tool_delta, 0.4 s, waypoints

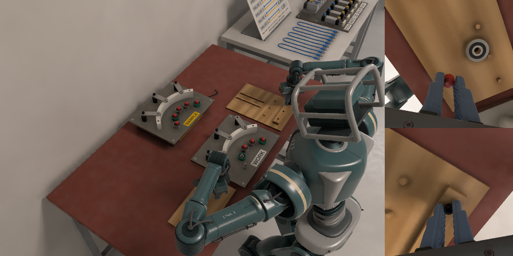R 437 1210 1271, 0 100 0, 99 0 15, 12. L 54 1179 736, -1 100 -1, -26 1 97, 15. Base. Camera 1239, -2 74 68, 100 3 0

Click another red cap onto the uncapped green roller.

R500500500500500500488 L386613483500499500485 B500500500
